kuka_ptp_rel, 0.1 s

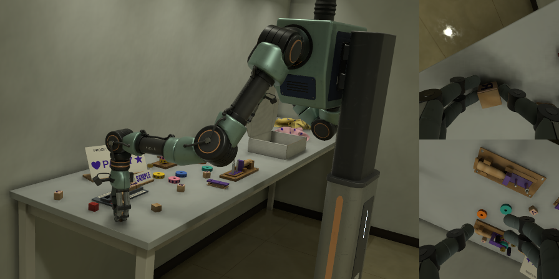R joints 5 21 132 17 -111 -107, 461 -300 1021, 41 -7 -91, -44 86 -27, 38, tips 0 -28 146, 12 27 147, -12 27 147. L joints 10 27 76 27 -88 148, 463 431 782, 0 0 -100, 91 -42 0, 23, tips 0 21 145, 12 -20 146, -12 -20 147. Torso joints 783. Base. Camera -508 1377 1346, 55 -80 -22, -81 -58 8

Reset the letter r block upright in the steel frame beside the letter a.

R: GRIP(38.5)
L: GRIP(17.5)
L: SET_thumb({thumb_x 0.0, thumb_y 9.5, thumb_z 2.0})
L: SET_index({index_x 0.0, index_y -5.5, index_z 1.9})
L: SET_middle({middle_x 0.0, middle_y -5.9, middle_z 1.0})
